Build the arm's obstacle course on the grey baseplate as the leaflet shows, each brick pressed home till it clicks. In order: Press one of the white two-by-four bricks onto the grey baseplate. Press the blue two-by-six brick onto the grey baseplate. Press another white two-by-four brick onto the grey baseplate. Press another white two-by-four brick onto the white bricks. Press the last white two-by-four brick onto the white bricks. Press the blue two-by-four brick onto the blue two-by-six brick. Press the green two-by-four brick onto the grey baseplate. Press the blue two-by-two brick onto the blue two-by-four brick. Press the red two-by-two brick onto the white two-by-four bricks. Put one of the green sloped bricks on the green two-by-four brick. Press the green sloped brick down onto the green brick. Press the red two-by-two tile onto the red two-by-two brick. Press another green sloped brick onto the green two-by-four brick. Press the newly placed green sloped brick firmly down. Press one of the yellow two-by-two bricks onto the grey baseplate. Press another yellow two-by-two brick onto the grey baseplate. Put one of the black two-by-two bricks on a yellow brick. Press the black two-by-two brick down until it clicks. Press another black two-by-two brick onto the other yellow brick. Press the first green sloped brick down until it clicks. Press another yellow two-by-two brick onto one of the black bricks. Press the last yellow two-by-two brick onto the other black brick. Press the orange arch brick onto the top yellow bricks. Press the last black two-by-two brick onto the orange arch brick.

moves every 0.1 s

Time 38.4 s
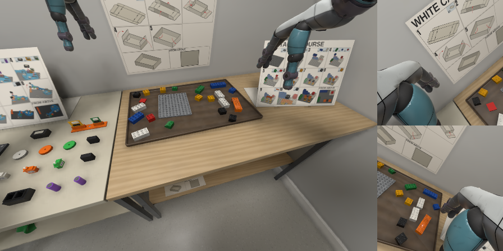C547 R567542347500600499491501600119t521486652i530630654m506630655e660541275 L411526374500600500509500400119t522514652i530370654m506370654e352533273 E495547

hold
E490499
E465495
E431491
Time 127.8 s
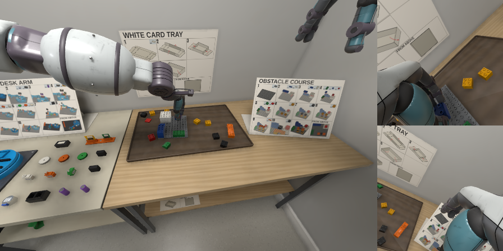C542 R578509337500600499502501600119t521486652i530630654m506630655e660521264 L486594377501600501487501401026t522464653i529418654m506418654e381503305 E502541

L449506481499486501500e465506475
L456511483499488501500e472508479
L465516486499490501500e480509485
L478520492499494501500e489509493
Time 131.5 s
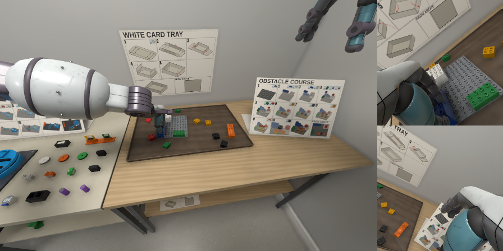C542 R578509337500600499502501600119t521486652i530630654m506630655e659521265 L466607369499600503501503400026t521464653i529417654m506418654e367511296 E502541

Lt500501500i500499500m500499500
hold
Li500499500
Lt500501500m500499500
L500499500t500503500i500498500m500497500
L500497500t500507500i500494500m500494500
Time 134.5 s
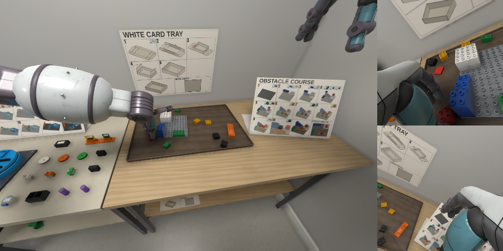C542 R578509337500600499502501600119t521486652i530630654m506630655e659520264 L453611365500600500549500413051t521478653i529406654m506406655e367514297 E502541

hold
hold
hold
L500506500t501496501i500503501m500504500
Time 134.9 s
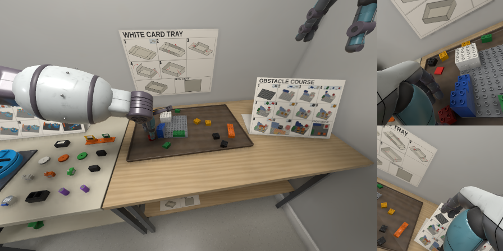C542 R578509337500600499502501600119t521486652i530630654m506630655e659520264 L453611365500600500548500413051t521478653i529406654m506406655e367514297 E502541

L500512501t501494501i500504501m500505500
L500514501i500505500m500505500
L500512500t500495500i500506500m500505500e504504504
L500507500t500495500i500506500m500505500
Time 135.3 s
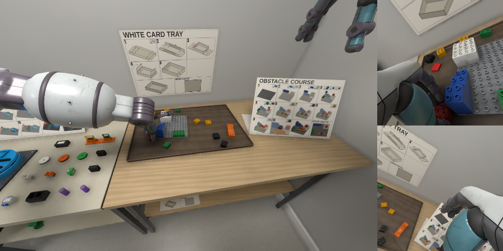C542 R578509337500600499502501600119t521486652i530630654m506630655e659520264 L453617365500600500548500413039t522472654i529411655m506412655e368517298 E502541

L501503500t500495500i500506500m500505500
Lt500495500i500507500m500505500
Lt500495500i500506500m500505500
Lt499500500i501501500m500505500
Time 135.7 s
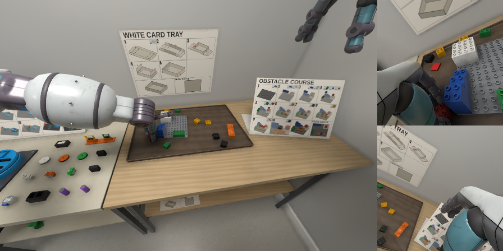C542 R578509337500600499502501600119t521486652i530630654m506630655e659521264 L453618365500600500548500413029t522467654i529418655m506418655e368517298 E502541

Lt500490497i500507498m500503499
Lt501479494i500513496m501505498
L500498500t503471490i500518494m501507496
L500490500t503473491m500508496
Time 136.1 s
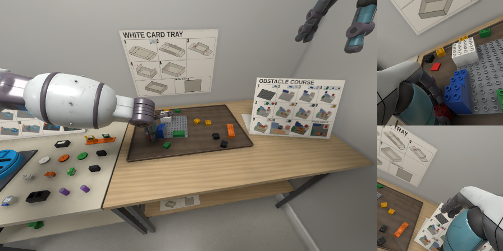C542 R578509337500600499502501600119t521486652i530630654m506630655e660521264 L453617365500600500548500413026t522465653i530419655m506418655e368517298 E502541

L500479501t503473491i499519494m500510496
L502465505500501500500e497483493
L504455512500504500500t503473492e500477493
L509455524500508500500e505477497
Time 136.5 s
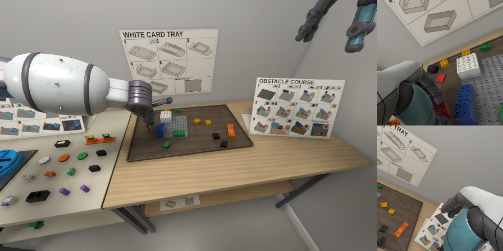C542 R578509337500600499502501600119t521486652i530630654m506630655e659521265 L454601369500600500545500411026t522465653i529419655m506419654e367511296 E502541

L513464535500512500500e510483503
L516479544500514500500e514493510
L518491549500515500500e517500515
L518500550500516500500e519506518
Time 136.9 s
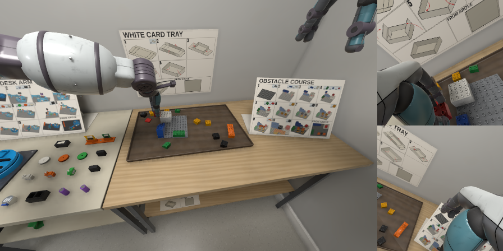C542 R578509337500600499502501600119t521486652i530630654m506630655e659520264 L461593388499600499525499403026t522465653i529419655m506419654e373506299 E502541

L517505548501516499500e518508517
L515512541501514499500e517509516
L512519532501511499500
L507521520501506499500
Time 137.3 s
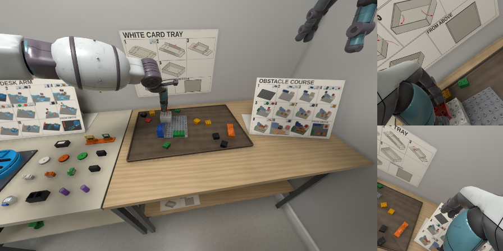C542 R578509337500600499502501600119t521486652i530630654m506630655e659521264 L466598403499600499508499400026t522465653i529419655m506419654e381510307 E502541

L502521508501503499500
L500513502
hold
hold
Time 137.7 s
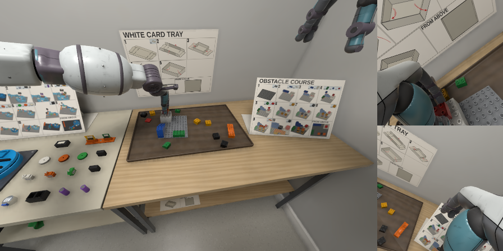C542 R578509337500600499502501600119t521486652i530630654m506630655e660521264 L467603405500600500505500400026t522465653i529419655m506419654e382514308 E502541

hold
hold
hold
L500503500502500500500
L499506500503501500500
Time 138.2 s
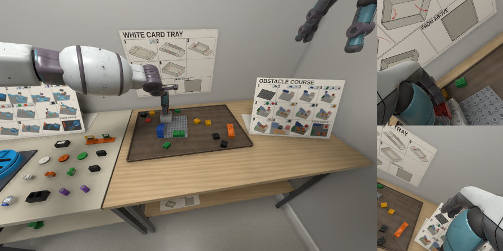C542 R578509337500600499502501600119t521486652i530630654m506630655e659521264 L467603405500600501505501400026t522465653i529419655m506419654e381514308 E502541

L499507500
L500506501
L500504501
L499502501
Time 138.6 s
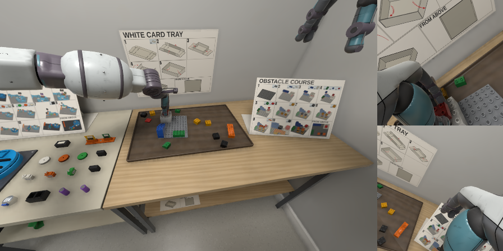C542 R578509337500600499502501600119t521486652i530630654m506630655e660521264 L467606405500600502504502400026t522465653i529419655m506419654e381516308 E502541

L499501499
hold
L501501499
L502501499e504497502
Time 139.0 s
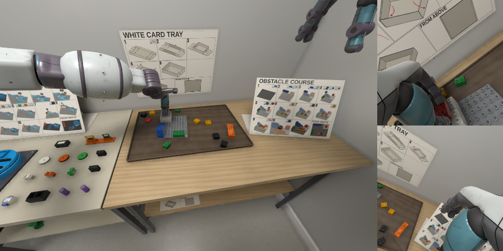C542 R578509337500600499502501600119t521486652i530630654m506630655e659521264 L467606405500600502505502400026t522465653i529419655m506419654e381516308 E502541

L502502500
L502502502
L499502503
L498503502
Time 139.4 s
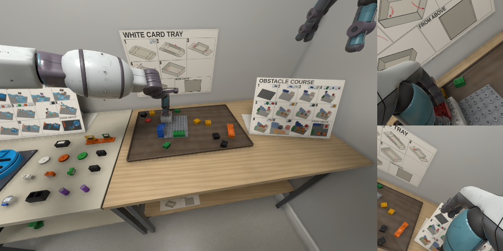C542 R578509337500600499502501600119t521486652i530630654m506630655e659520265 L467606405500600502504502400026t522465653i529420655m506419654e382515309 E502541

L498506500
L499510499
L499513499
L499514499
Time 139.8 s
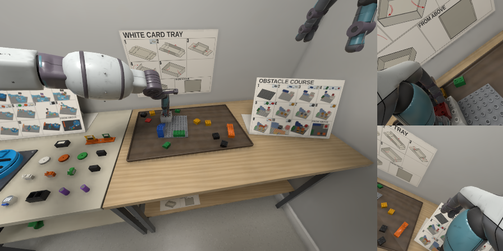C542 R578509337500600499502501600119t521486652i530630654m506630655e659521265 L467607406500600503504503400025t522465653i529419655m506419654e381516309 E502541

L498513499
hold
L499508500
L499504499
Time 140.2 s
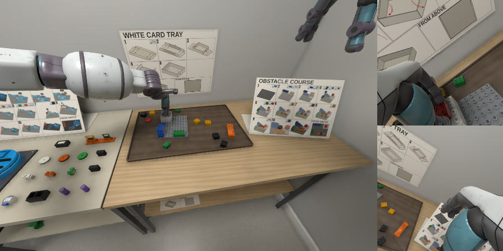C542 R578509337500600499502501600119t521486652i530630654m506630655e659521265 L467607406501600503504503400025t522465653i529419655m506419654e381516309 E502541

L499503499
hold
hold
L499501500t502479494i500514496m500507498
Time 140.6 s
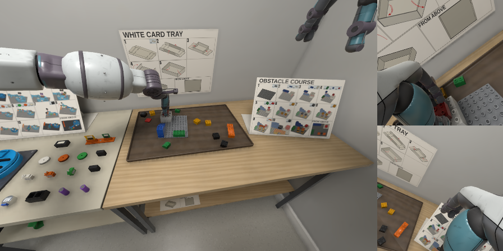C542 R578509337500600499502501600119t521486652i530630654m506630655e659520265 L467607405500600503504503400025t522465653i529419655m506419654e381516309 E502541

L499500500t500493499i500505499m500502500
Lt500501500i500499500m500499500
hold
Li500499500
Lt500500499m500499500
L500499500t500502500i500497500m500497500e501497500
L500496500t500507500i500493500m500493500e500495499
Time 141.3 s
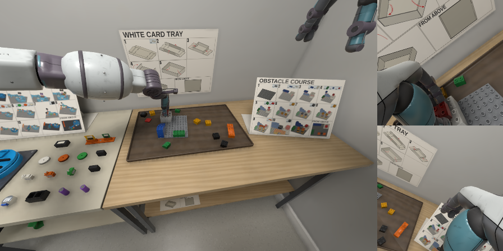C542 R578509337500600499502501600119t521486652i530630654m506630655e659520265 L467607405500600502505502400030t522468653i530417655m506417655e381516308 E502541

L500489500t500510500i500490499m500491500e499494498
L500484501500502500500t500509500i500491500m500491500e500492498
L502485503500507501500i500495500m500495500
L505488506500514502500t500502500
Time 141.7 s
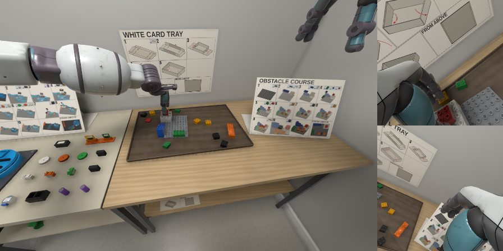C542 R578509337500600499502501600119t521486652i530630654m506630655e659520265 L467601406500600502500502400052t521478653i530406655m505406655e381513307 E502541

L507493509500521502500
L508496510500526502500e500500500
L509499511500528503500e503500502
L510499512501528503500
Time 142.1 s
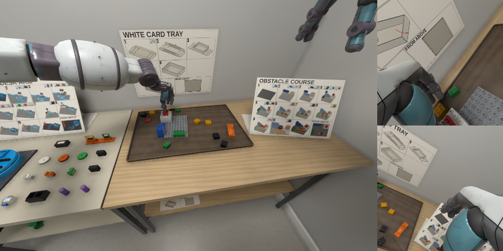C542 R578509337500600499502501600119t521486652i530630654m506630655e660520264 L471599410496600503465501406052t521478653i530406655m505406655e382512308 E502541

L509500512501528502500
L508500512501529502500
L508501511502529502500
L509501511502528502500
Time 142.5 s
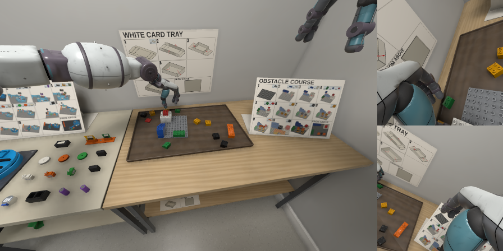C542 R578509337500600499502501600119t521486652i530630654m506630655e659521264 L474599415494600507429501429052t521478653i530406655m505406655e384520311 E502541

L509501511502528502500e511525510
L509500511503529502500e514524511
L508500511503529501500e517525512
L508503510502529501500
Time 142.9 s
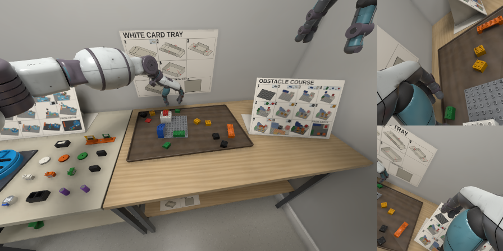C542 R578509337500600499502501600119t521486652i530630654m506630655e659521265 L478599420495599513407500464052t521478653i530406655m505406655e389531316 E502541

L508505512503528501500
L508512511503527501500
L506521509502522501500
L504528506502516501500e523518509
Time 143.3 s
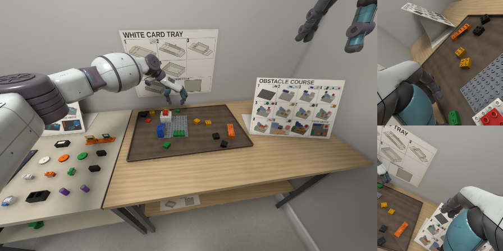C542 R578509337500600499502501600119t521486652i530630654m506630655e659521264 L481604424501598518400500502052t521478653i530406655m505406655e401541322 E502541

L502527503501508501500e514513505
L500521501501503501500e506510502
L500511500e502506501
L500504500500500500500e501501500
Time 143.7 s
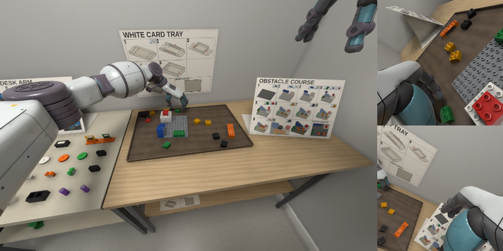C542 R578509337500600499502501600119t521486652i530630654m506630655e659521264 L482613425502598519401500510052t521478653i530406655m505406655e405546323 E502541

hold
hold
L500507500t500498500i500502500m500502500
L500513501t500495500i500506500m500505500
